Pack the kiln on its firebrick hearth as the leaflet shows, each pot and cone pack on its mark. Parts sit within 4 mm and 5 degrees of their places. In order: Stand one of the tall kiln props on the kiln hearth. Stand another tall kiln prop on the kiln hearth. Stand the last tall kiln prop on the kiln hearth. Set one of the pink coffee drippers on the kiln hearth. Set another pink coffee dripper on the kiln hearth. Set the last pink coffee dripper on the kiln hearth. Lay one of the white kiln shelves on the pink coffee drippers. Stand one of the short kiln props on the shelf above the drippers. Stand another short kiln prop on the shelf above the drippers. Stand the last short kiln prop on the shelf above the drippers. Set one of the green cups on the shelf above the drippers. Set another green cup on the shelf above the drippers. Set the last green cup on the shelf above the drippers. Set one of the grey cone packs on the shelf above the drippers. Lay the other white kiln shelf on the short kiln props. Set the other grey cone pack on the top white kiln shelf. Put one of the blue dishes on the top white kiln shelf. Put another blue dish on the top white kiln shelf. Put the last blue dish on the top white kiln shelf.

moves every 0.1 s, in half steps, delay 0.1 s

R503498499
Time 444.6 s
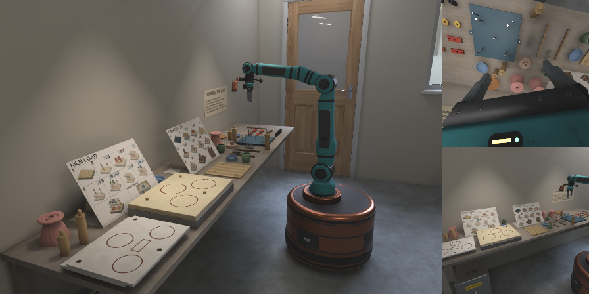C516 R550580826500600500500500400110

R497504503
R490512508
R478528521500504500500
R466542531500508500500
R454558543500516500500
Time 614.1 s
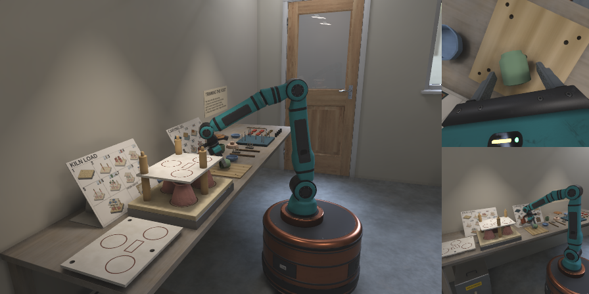C516 R498657695540591510525500403084

hold
hold
hold
R502498501499500502460
R502498501499500502460
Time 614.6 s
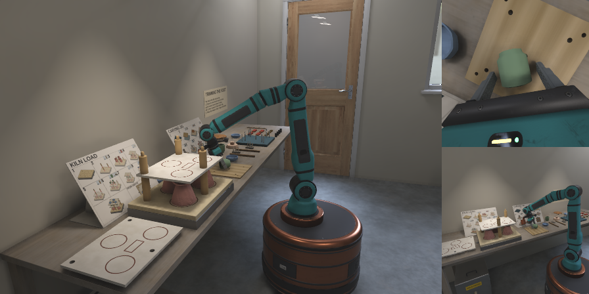C516 R498659695540591510525500403084

R502498501500500500460
R503498499500500500460
R503498499500500500490
R503498499500500500490
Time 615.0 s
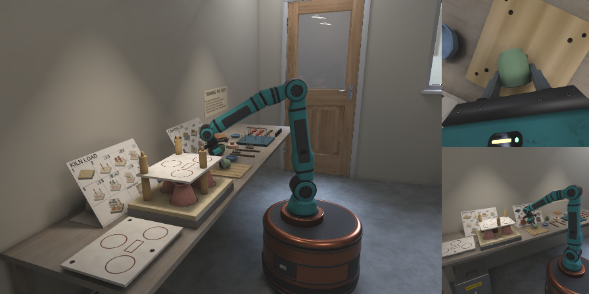C516 R498659695539591510525500403056

R502498501500500500490
hold
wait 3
R501484498
R503466499
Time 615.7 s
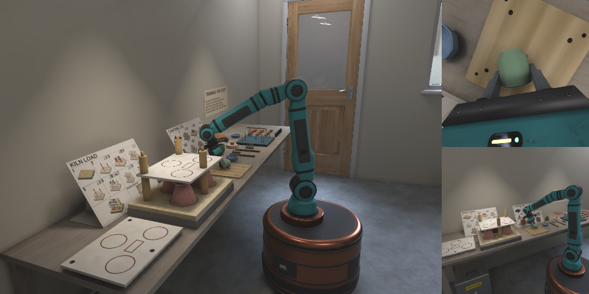C516 R498659695539591510525500403056

R503438499
R502418496
R494402480501502503500
R486396458504502506500
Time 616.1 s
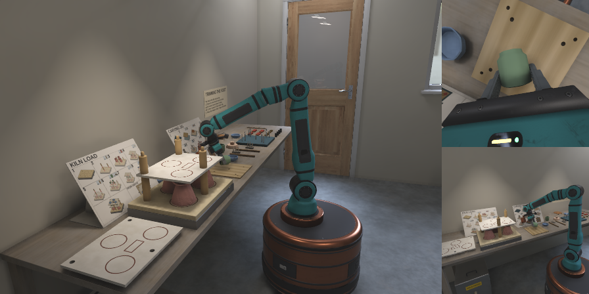C516 R498652695539592510525500403056

R475398429508504512500
R470406407510506518500
R462418390513510525500
R458424384516512533500
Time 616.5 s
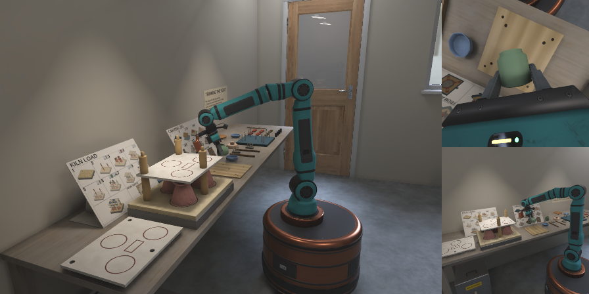C516 R495635685534593513523505403056

R454428383517514541500
R453430382518516548500
R453432380518518552500
R452432379517518554500
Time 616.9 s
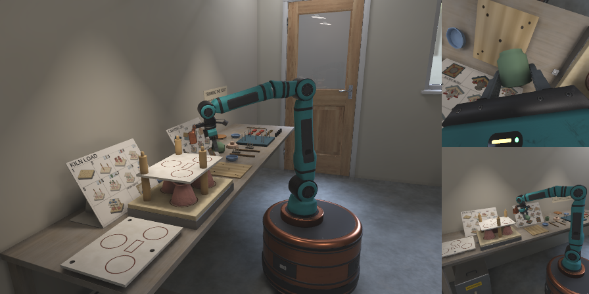C516 R487623665515597520513518403056

R451434377515518555500
R448438378512516556500
R447440375509516557500
R447442375507516556500
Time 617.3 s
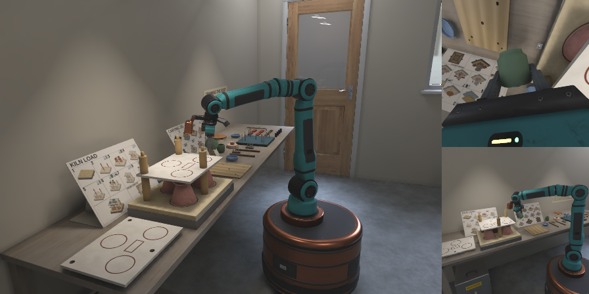C516 R479612645487595530495529404056

R446446372507516558500
R444450371505514557500
R446456368504512559500
R446458368500512557500
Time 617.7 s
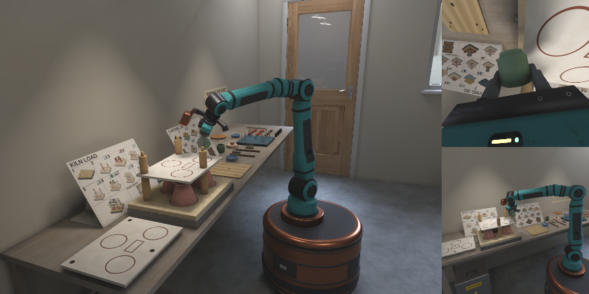C516 R470603623461585536476529407056

R447464366500510559500
R449468365498508558500
R452472364497506556500
R457476362496504553500
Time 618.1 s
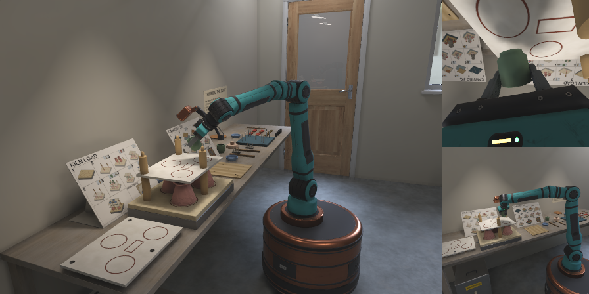C516 R460597601438567540462519409056

R462484362495504544500
R467490364496502538500
R475504377497502527500
R481516392498500519500
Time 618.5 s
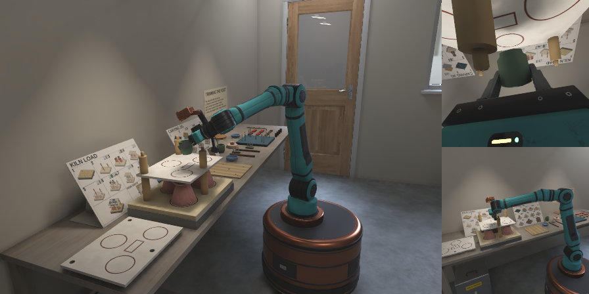C516 R453594577423549540456505410056

R489534423497500512500
R495544449
R499546478
R501538492
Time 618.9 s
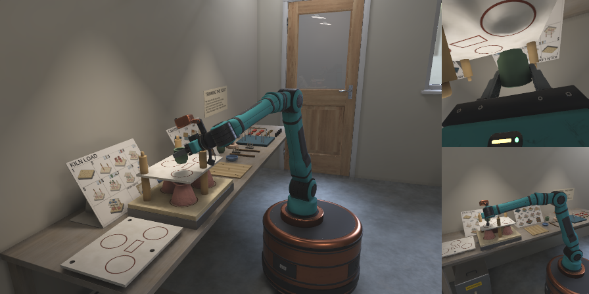C516 R450599561419542540456500410056

R503522499
R502508501
hold
hold
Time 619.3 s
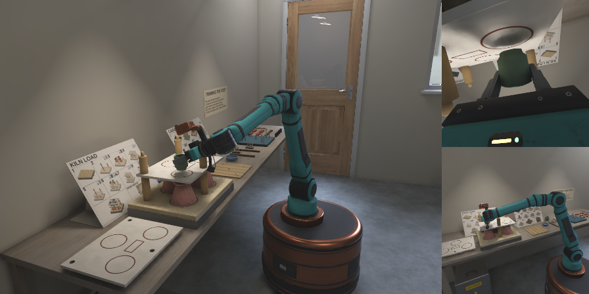C516 R450604560419543540456500410056

hold
hold
R503496503
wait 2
R502502505
R500510504
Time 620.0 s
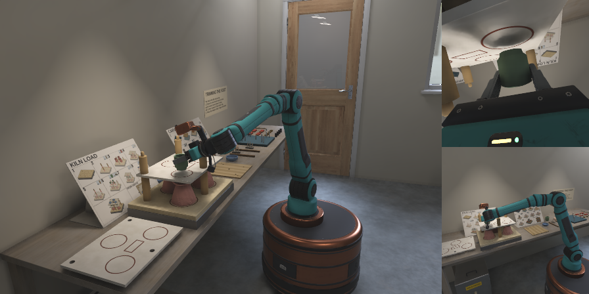C516 R450604560419543540456500410056

R499516506
R500516504
R501514503
R504510502
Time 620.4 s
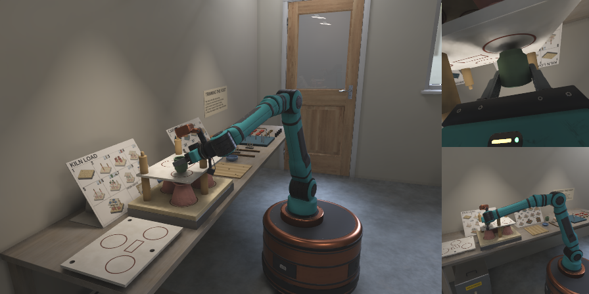C516 R450607561419543540456500410056

R502508501
R501506503
R501502503
R503500503500500500518
